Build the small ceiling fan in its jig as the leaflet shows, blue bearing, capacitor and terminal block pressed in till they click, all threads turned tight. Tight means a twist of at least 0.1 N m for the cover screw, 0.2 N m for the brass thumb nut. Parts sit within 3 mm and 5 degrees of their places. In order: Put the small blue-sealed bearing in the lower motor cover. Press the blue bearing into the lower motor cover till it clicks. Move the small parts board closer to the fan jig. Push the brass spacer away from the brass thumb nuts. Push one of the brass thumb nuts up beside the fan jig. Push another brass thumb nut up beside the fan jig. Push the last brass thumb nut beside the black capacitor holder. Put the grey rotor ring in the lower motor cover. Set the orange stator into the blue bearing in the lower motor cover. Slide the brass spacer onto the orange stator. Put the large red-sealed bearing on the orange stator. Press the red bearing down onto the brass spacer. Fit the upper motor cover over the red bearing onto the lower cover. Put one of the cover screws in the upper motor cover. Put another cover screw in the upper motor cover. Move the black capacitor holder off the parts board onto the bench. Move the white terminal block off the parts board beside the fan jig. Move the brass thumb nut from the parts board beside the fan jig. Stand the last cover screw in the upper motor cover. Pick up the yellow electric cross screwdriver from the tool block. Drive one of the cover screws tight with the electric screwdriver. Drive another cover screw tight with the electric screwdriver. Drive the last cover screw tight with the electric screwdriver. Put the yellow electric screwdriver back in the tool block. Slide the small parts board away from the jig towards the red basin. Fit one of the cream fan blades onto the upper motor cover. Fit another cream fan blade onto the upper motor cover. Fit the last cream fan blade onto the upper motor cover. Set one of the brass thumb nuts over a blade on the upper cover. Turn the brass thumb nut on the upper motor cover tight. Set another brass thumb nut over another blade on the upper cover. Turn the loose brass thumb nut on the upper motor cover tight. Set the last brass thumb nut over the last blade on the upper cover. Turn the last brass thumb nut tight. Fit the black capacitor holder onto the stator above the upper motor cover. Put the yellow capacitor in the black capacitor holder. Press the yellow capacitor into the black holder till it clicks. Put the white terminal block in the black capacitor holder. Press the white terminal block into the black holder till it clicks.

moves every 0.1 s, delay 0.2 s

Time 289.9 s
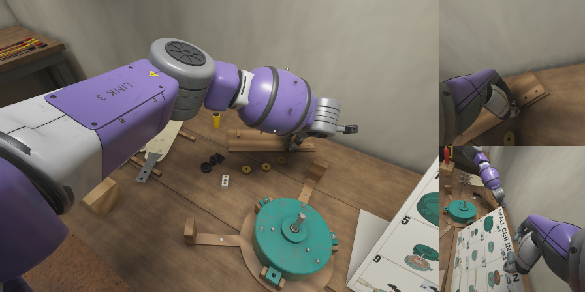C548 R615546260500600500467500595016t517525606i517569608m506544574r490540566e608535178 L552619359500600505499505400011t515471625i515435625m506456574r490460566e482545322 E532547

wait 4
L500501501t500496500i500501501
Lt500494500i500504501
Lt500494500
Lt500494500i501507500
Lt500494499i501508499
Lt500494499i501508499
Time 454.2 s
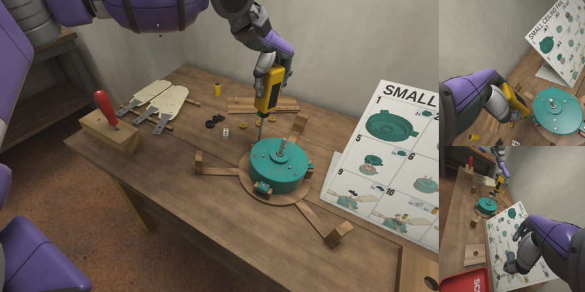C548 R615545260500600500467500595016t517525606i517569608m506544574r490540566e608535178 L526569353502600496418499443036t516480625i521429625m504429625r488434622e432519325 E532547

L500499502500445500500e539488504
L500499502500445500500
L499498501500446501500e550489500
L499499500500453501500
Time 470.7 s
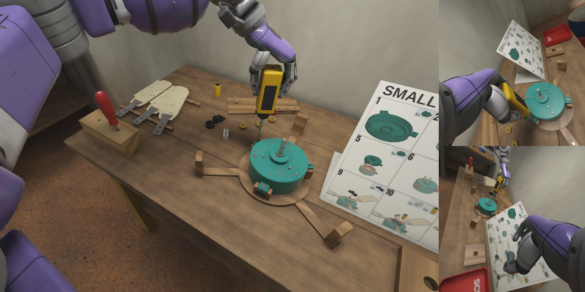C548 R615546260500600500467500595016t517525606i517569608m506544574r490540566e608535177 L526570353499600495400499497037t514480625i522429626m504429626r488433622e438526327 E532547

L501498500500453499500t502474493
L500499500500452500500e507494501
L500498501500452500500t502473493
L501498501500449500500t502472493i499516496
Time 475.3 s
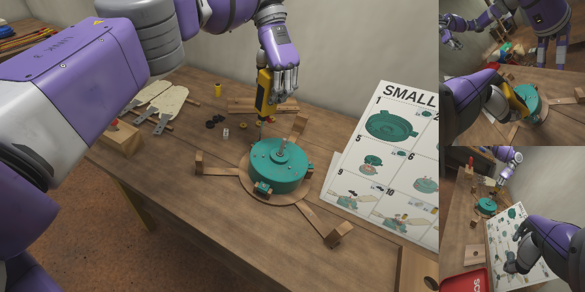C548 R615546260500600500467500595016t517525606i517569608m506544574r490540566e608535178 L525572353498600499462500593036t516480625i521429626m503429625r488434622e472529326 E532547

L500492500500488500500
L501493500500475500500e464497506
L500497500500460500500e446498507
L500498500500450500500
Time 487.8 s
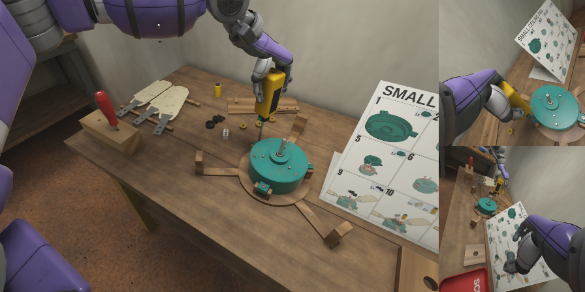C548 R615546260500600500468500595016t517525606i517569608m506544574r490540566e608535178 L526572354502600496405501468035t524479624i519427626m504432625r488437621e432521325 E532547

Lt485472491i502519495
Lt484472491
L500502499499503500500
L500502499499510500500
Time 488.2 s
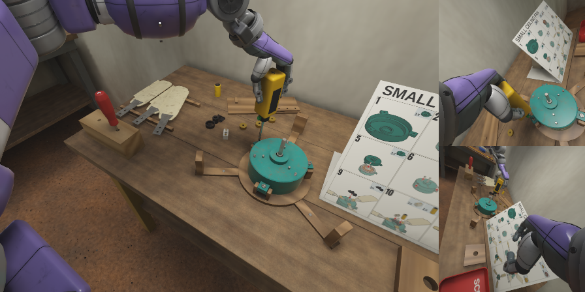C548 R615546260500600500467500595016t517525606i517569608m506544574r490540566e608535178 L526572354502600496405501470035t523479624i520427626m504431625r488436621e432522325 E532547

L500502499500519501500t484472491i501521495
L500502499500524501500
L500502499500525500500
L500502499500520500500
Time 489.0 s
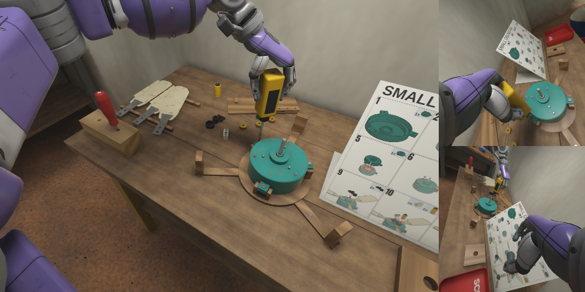C548 R615546260500600500467500595016t517525606i517569608m506544574r490540566e608535178 L526572353501600495400501506035t523479624i519427626m504431625r488436621e437526327 E532547

hold
Lt484472490i501521494
L500502499500500501500
L500502499500497501500
L500502499500492500500t484470490i501522494m501507498e496494499
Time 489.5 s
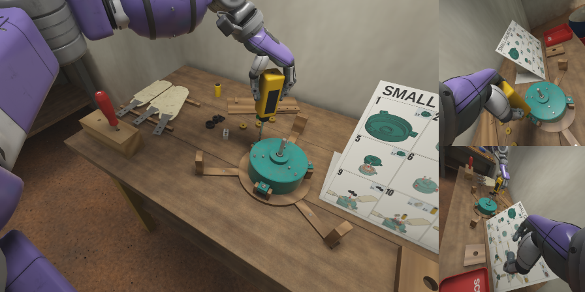C548 R615546260500600500467500595016t517525606i517569608m506544574r490540566e608535178 L526572353501600495400501506035t523479624i520427626m504431625r488436621e437526327 E532547

L499501500500487500500t484468489r500501500
L499501500500484500500m501508498
L500501501500483500500r501503499
L500501501499483500500t490469490i500520495
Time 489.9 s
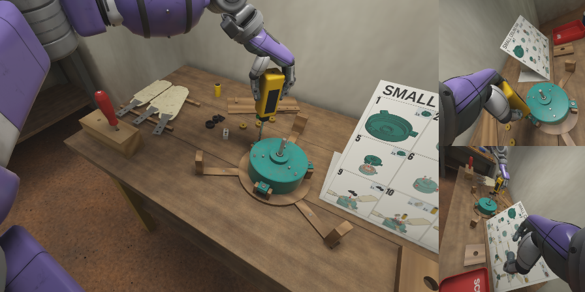C548 R615546260500600500467500595016t517525606i517569608m506544574r490540566e608535178 L526572353501600496400501492036t518480624i521428625m504430625r488435622e434524326 E532547

L500501501499484501500t492471491i500517495m500509497
L500501501500488501500t495472492i500515496
L500500500500492500500t497474493i499512496m500508497r500505498
L499495500500496500500t500475494i499511497m500508498
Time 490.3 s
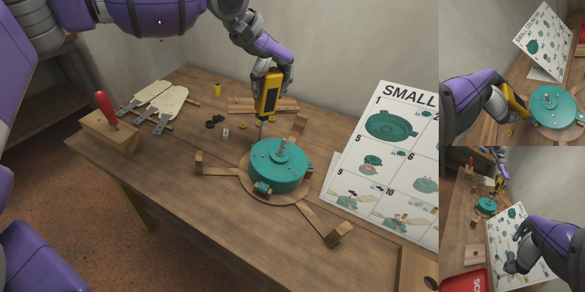C548 R615546260500600500468500595016t517525606i517569608m506544574r490540566e608535178 L526572353502600495406500467036t508481624i522431625m505429626r489431622e432521325 E532547

L499488500t502475495i499510498e501493499
L501476500t504474494m499508498r500505499e501488498
L501468498500498500500t506474494e503485498
L505472497500491500500t506476495
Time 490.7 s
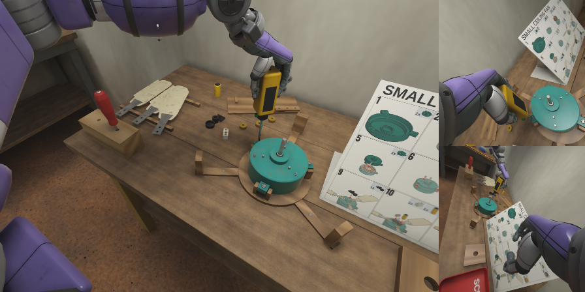C548 R615545260500600500467500595016t517525606i517569608m506544574r490540566e608535177 L526570353502600495408500460036t505482624i522432625m505429625r488430622e432520324 E532547

L509484495500482500500t506476495m500507498
L513493492500474500500t506475495m500508498
L514497491501469501500t506474494
L516497490501467500500e525480499
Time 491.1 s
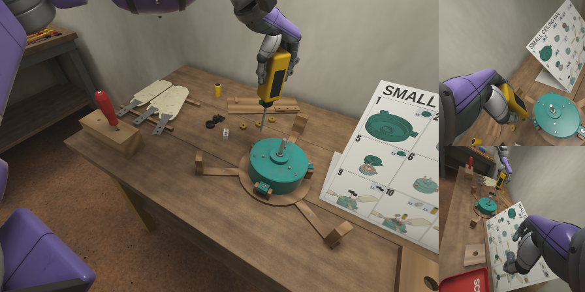C548 R615546260500600500467500595016t517525606i517569608m506544574r490540566e608535178 L528561352503600495414500448037t509482624i522431626m504429626r488431622e433514324 E532547

L517497489500465500500e533480499
L516497489500465500500t504475495i499512497e538482498
L516498490500465500500e543485497
L516498490500465500500t505475494e545486494
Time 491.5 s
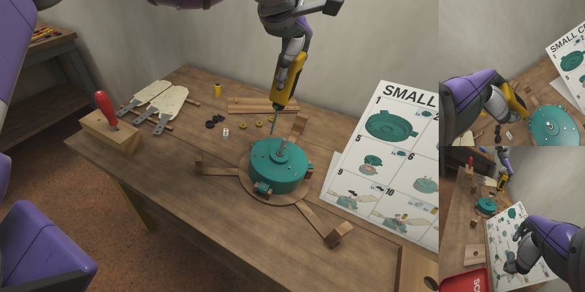C548 R615546260500600500467500595016t517525606i517569608m506544574r490540566e608535178 L534560348504600497446500416037t512481625i522430626m504429626r488432622e443507323 E532547

L517497490500465500500e548489492
L517498490500466500500t503477495m500507498e548493490
L517498489500465500500e550497488
L516498489500465500500e548500486
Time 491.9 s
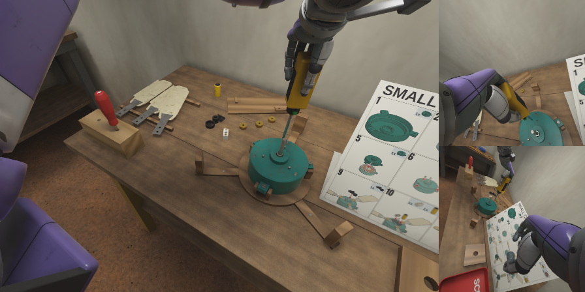C548 R615546260500600500467500595016t517525606i517569608m506544574r490540566e608535178 L541559344504600499494500400037t514481625i521430626m504429626r488433622e462501321 E532547

L516497489500465500500e548503484
L516498490500466500500e546506482
L516498490500466500500e545509480
L515498490500469500500
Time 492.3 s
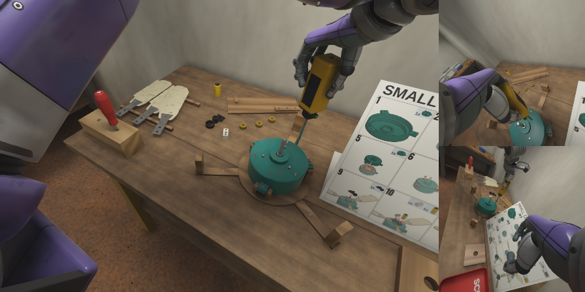C548 R615546260500600500468500595016t517525606i517569608m506544574r490540566e608535178 L548558340504600501543499410037t515481625i521430626m504429626r488433622e482501315 E532547

L514499492500472500500
L511508494500477500500e528524487
L508518495501484500500
L504524498500491500500
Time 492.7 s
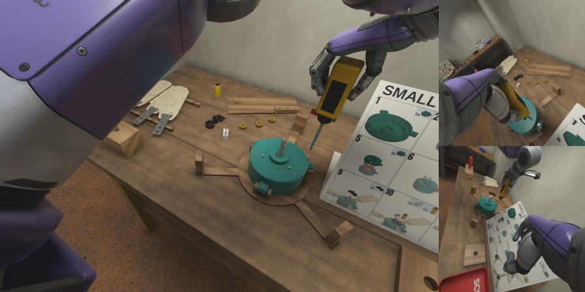C548 R615546260500600500468500595016t517525606i517569608m506544574r490540566e608535178 L554558336503600503579499439037t515481625i521430626m504430626r488433622e499506306 E532547

L501521500500496500500e504519503
L500512500t503477495e501511503
hold
L500499500
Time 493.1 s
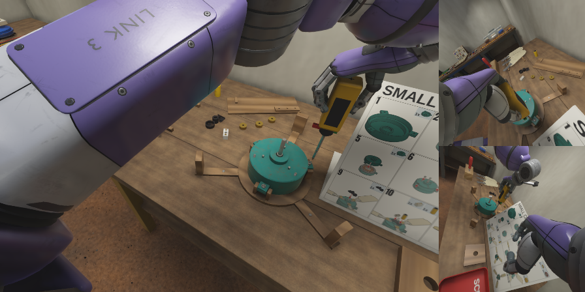C548 R615546260500600500467500595016t517525606i517569608m506544574r490540566e608535178 L556566334502600503588500452037t515481625i521430626m504430626r488433622e505515305 E532547

hold
hold
hold
hold
L499502499502501500500
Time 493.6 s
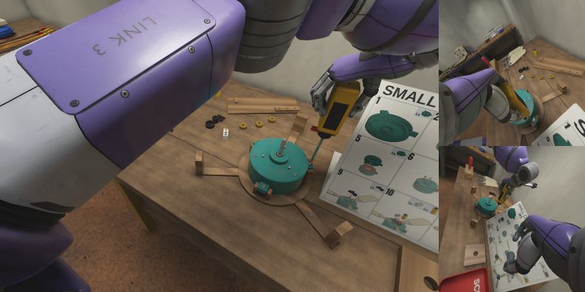C548 R615546260500600500467500595016t517525606i517569608m506544574r490540566e608535178 L556568335502600504588500452037t516481625i521429626m504430626r488434622e505516305 E532547

L499505498503501499500
L499507498
L500506500501502500500
L500504500501512500500
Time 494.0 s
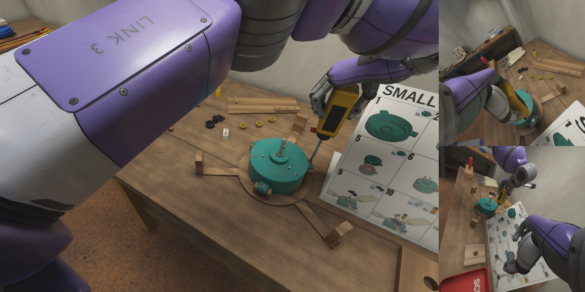C548 R615546260500600500467500595016t517525606i517569608m506544574r490540566e608535178 L556570334503600506587500451037t516481625i521429626m504430626r488434622e504517306 E532547

L500503500500524500500
L500503501500537500500
L501503501500545501500t501476494i500514496r500501500e465486519
L501503500499550501500
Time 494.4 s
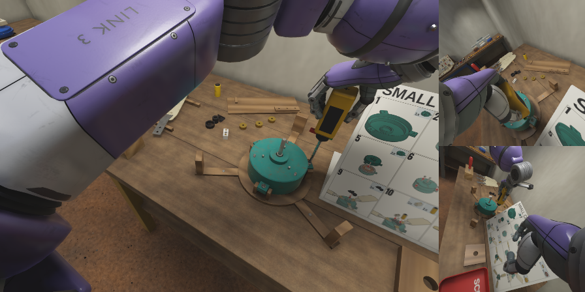C548 R615546260500600500467500595016t517525606i517569608m506544574r490540566e608535178 L556571335505600506574501433037t516481625i521429626m504430625r488434621e500515309 E532547

L500503500499551501500t501474494i500515496e458490519
L500503500500551500500t501471492i499516495m500508497r500502500
L500503500500551500500t502469491i499518495e454500517
L500503499500551500500r500503499
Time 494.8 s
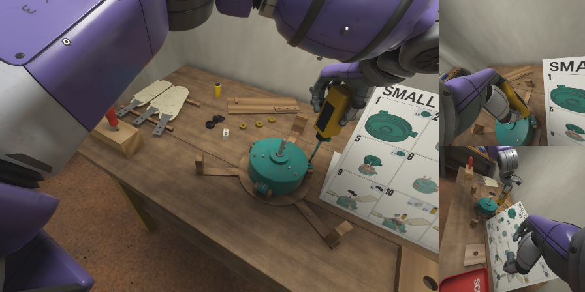C548 R615546260500600500467500595016t517525606i517569608m506544574r490540566e608535178 L557571335507600502513501401036t516481625i522429626m504430625r488434622e485510317 E532547

L500503499500552500500t502468490m500509497e458507512
L500503499500551500500i499519494r500503499
L500503500500551501500t501468490
L500503500500549500500t501469491
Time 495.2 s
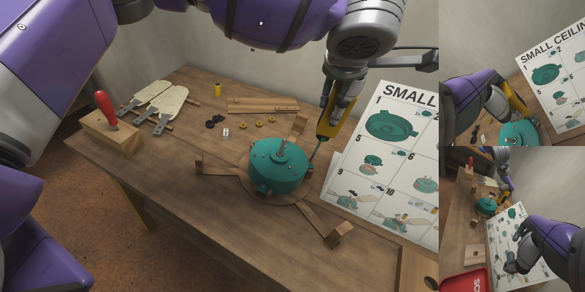C548 R615545260500600500467500595016t517525606i517569608m506544574r490540566e608535178 L557570334507600497444501417036t517480625i521429626m504430625r488434621e467511324 E532547

L500503500499546500500
L500503500499544500500t500470491i500518495
L500503501500544500500
L500503500500545500500t500471492m500508498
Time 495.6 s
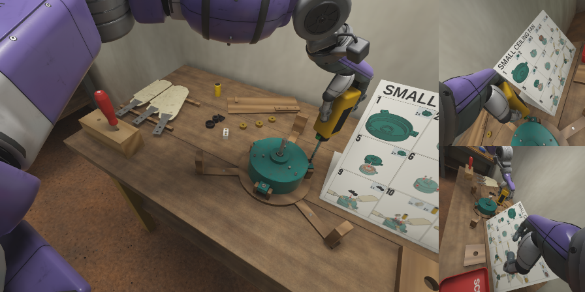C548 R615545260500600500468500595016t517525606i517569608m506544574r490540566e608535178 L557570333503600494404501471036t516480625i521429625m504430625r488434621e458517327 E532547

L499503500500548500500
L500503499499552500500
L500503499499551500500t500472493i500517496r501502500
L500503498499548500500
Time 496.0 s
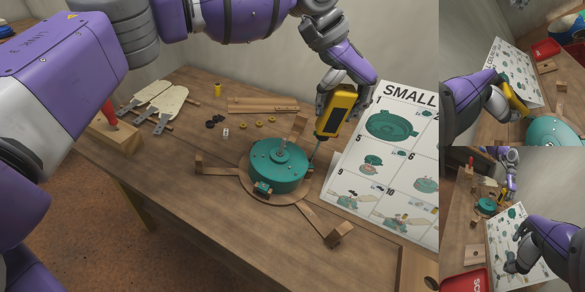C548 R615545260500600500468500595016t517525606i517569608m506544574r490540566e608535178 L556570334499600494406501535036t516481625i521429625m504430625r488434621e464527327 E532547

L500503499500540500500t500473493i500516496e552497480
L500503499500528501500m500507498
L500502500500515501500
hold
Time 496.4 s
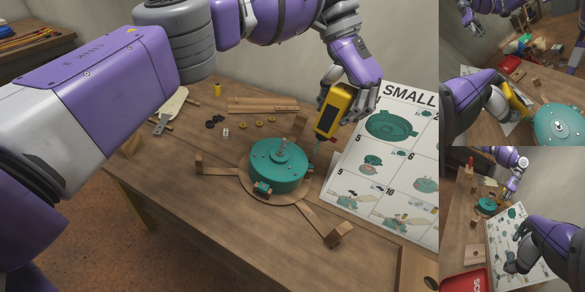C548 R615546260500600500467500595016t517525606i517569608m506544574r490540566e608535178 L556571333496600496444501583036t515481625i522429626m504430625r488434622e484530322 E532547

hold
hold
L500498500
L500494500500499500500
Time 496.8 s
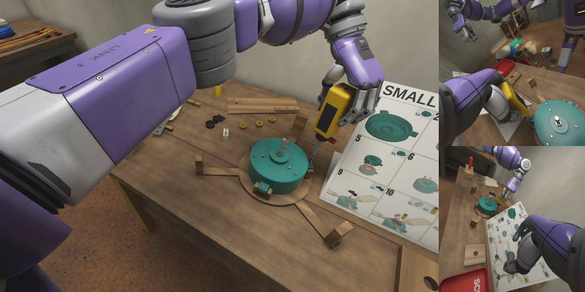C548 R615546260500600500467500595016t517525606i517569608m506544574r490540566e608535178 L556571333495600496450501587036t515481625i522429626m504430625r488434622e491529318 E532547

L500492500500488500500
L500493500500473500500e458498518
L499496501500459500500e443497521
L499498500500449499500e437492518
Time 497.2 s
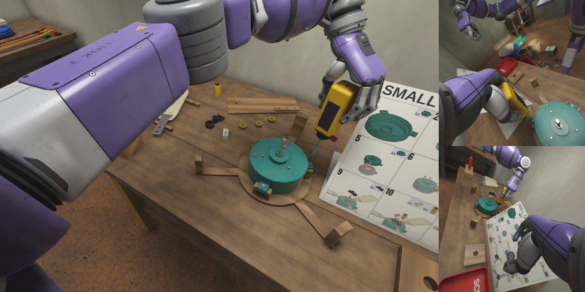C548 R615546260500600500467500595016t517525606i517569608m506544574r490540566e608535178 L556569333495600495441500581036t515481625i522429626m504429625r488434622e488529319 E532547

L500498500500446499500
L501498499500446499500t502473493i499515496r500504499e456476504
L501498500500450499500
L500498500500455498500
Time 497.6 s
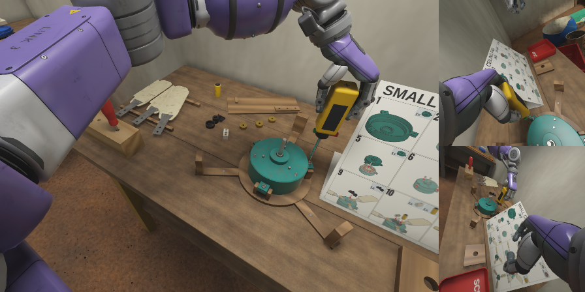C548 R615546260500600500467500595016t517525606i517569608m506544574r490540566e608535177 L556569334498600494403500523036t515481625i522429626m504429625r488434622e465526327 E532547

L500498500500457498500e494470494
L500498500499456499500e504476494
L500498500499455500500e513492497
L500499501500452500500
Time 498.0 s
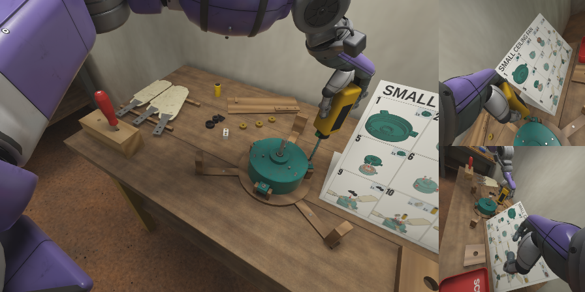C548 R615546260500600500467500595016t517525606i517569608m506544574r490540566e608535178 L556569334504600495409501459036t515481625i522429626m504429625r488434622e457514326 E532547

L501499501500447500500
L501498500501444499500e543485487
L500499500500444500500
L499498500500444500500
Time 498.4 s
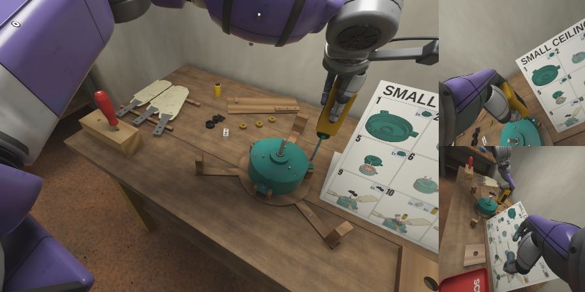C548 R615546260500600500467500595016t517525606i517569608m506544574r490540566e608535178 L557568334507600497457501410036t515481625i522429626m504430625r488434622e466510324 E532547

L499499500500445501500e550499479
L499499499500452501500
L500498498500461501500e534504482
L499500498499475500500
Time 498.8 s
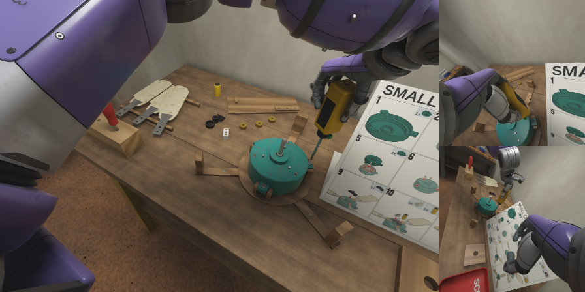C548 R615546260500600500468500595016t517525606i517569608m506544574r490540566e608535178 L556568335507600504533501406036t515481625i522429626m504430625r488434622e485508316 E532547

hold
hold
hold
hold
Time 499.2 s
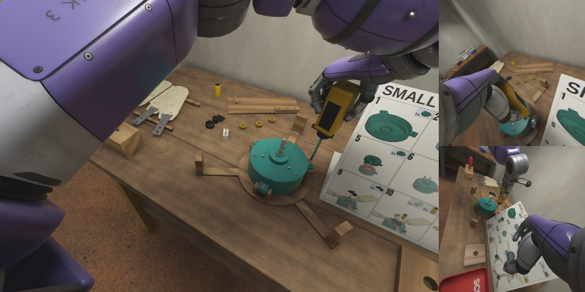C548 R615546260500600500467500595016t517525606i517569608m506544574r490540566e608535178 L556569334506600505560500420036t515481625i522429626m504429625r488434622e494510312 E532547

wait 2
L501501500500500501500t503473493i499516496m501508498
L502503501500499502500
L501506500
L500506500500502500500
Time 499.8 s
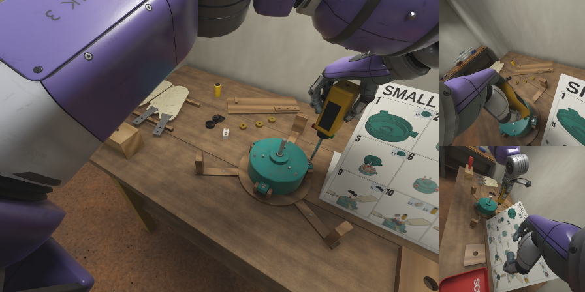C548 R615546260500600500467500595016t517525606i517569608m506544574r490540566e608535178 L556569334505600505559501419036t515481625i521429626m504430625r488434622e495510312 E532547

L500504500500513500500
L500502500500527500500e479491510
L500502500499541500500
L500502500499550500500
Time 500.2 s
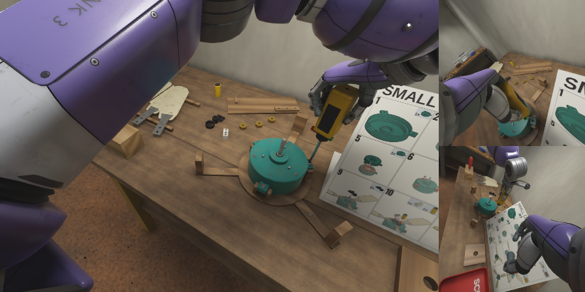C548 R615546260500600500467500595016t517525606i517569608m506544574r490540566e608535178 L557571335504600505554501416036t517481625i521429626m504430626r488435622e494511312 E532547

L500502500500555500500e453497519
L500502500500555500500
L500503499500556501500t500473493e453507515
L500503499499555501500
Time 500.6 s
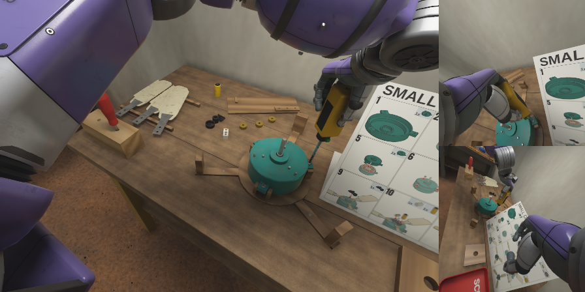C548 R615546260500600500467500595016t517525606i517569608m506544574r490540566e608535178 L557571334506600501491501400036t517481625i521429626m504430626r488435622e478508319 E532547

L500503499499551500500
L499503500499547500500e476516507
L499503500500545500500
L500503500500544500500
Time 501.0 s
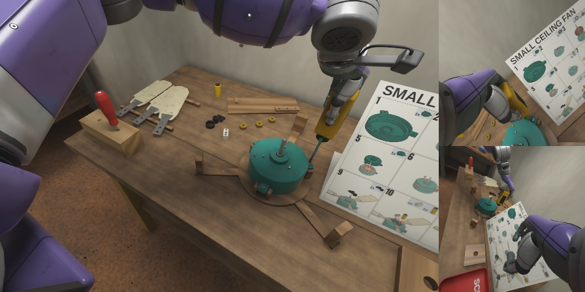C548 R615546260500600500467500595016t517525606i517569608m506544574r490540566e608535178 L557571333504600496424501435036t517481625i521429626m504430626r488435622e462512325 E532547

L500502500499543500500e504535506
L500502501499545500500e515543505
L499503500499549501500
L499503499499553501500
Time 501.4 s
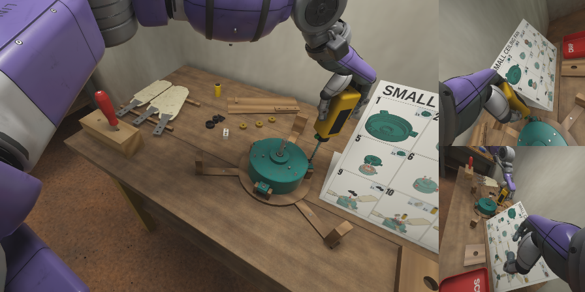C548 R615546260500600500468500595016t517525606i517569608m506544574r490540566e608535178 L557571333501600496400501492036t517481625i521429626m504430626r488435622e459521327 E532547

L500502499499554501500
L500502499499549500500t499473493r501503499
L499503499499541501500e554494479
L499502499500526501500
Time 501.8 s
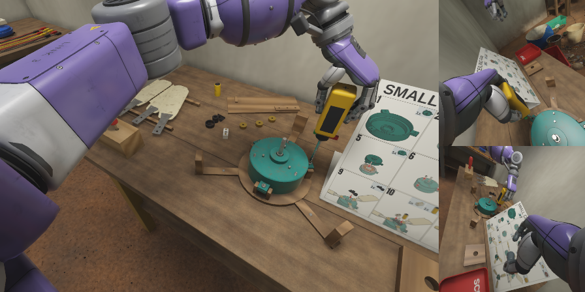C548 R615545260500600500468500595016t517525606i517569608m506544574r490540566e608535178 L556570333497600496420500560036t516481625i521429626m504430626r488435622e474531325 E532547

L500502499500512501500
hold
hold
L499497500
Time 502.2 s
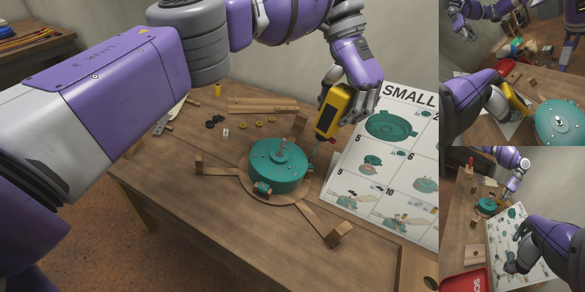C548 R615546260500600500467500595016t517525606i517569608m506544574r490540566e608535178 L556571333496600497450501587036t516481625i521429626m504430626r488434622e489530319 E532547

L500493500500497501500
L500492500500486500500
L501493500500473500500e460498515
L499496500500459500500e446498519
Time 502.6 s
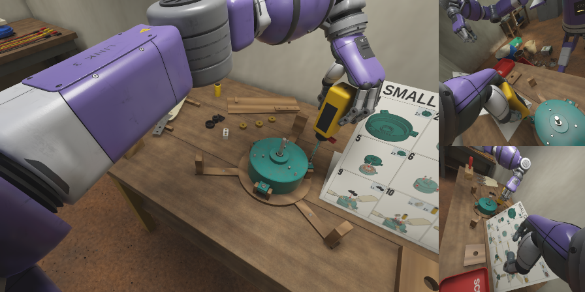C548 R615546260500600500467500595016t517525606i517569608m506544574r490540566e608535178 L556570333495600497449500586036t516481625i521429626m504430626r488434622e489529319 E532547

L500498500500450500500e442494515
L500499500500446499500
L501497500500447498500t500474493i499515496
L501498499500452498500e472475500
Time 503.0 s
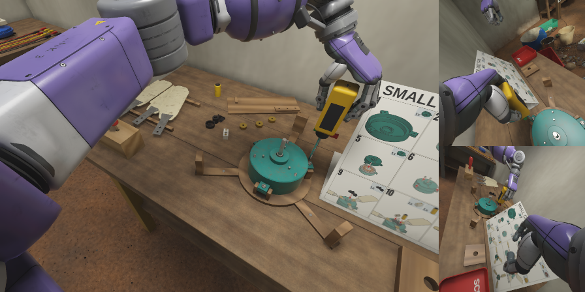C548 R615546260500600500467500595016t517525606i517569608m506544574r490540566e608535177 L556569333496600496413499550036t515481625i521429626m504430626r488434622e470528326 E532547

L501498499500454499500
L501498500500455499500
L500500501499454499500e506487497
L501498501500453499500
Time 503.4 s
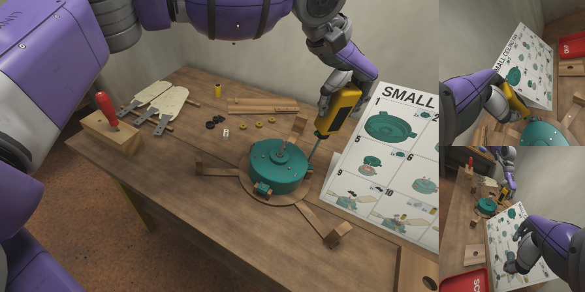C548 R616546260500600500468500595016t517525606i517569608m506544574r490540566e608535177 L557569334501600496402500482036t515481625i521429626m504430626r488434622e458520327 E532547

L500499500500449499500
L501496501501447499500
L500499501500445500500
L500499501500443500500e550491484
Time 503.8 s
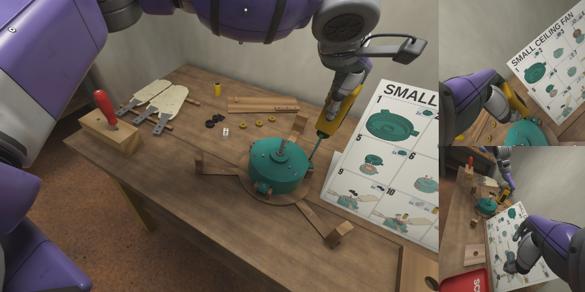C548 R615545260500600500468500595016t517525606i517569608m506544574r490540566e608535178 L557568333505600497435501424036t515481625i521429626m504430626r488434622e463513325 E532547

L500499500500444500500e550491480
L500498499500446500500
L499499499500452501500
L499500498500462501500e534507483
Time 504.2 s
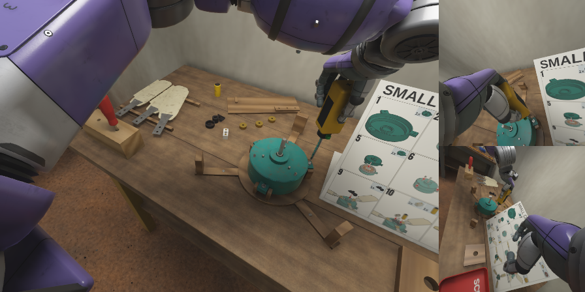C548 R615546260500600500467500595016t517525606i517569608m506544574r490540566e608535178 L557568334507600501508501400036t515481625i521429626m504430626r488434622e481510319 E532547

L499500499500477501500
hold
hold
hold
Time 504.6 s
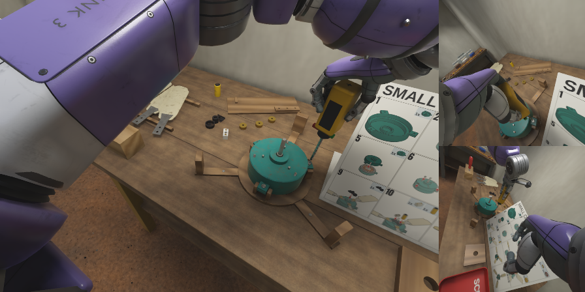C548 R615546260500600500467500595016t517525606i517569608m506544574r490540566e608535178 L556568334504600505559501419036t515481625i521429626m504430626r488434622e495513312 E532547

hold
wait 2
L499501499500500499500
L499504499
L499506499
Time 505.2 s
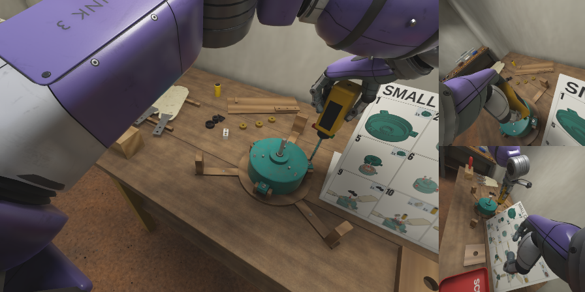C548 R615546260500600500467500595016t517525606i517569608m506544574r490540566e608535178 L556568334504600505560502420036t515481625i521429626m504430626r488434622e495513312 E532547

L500506500500502500500
L500504500500513500500
L500502500500527500500
L500503500499541499500t501473493i500515496m500508497r500503499e465493517
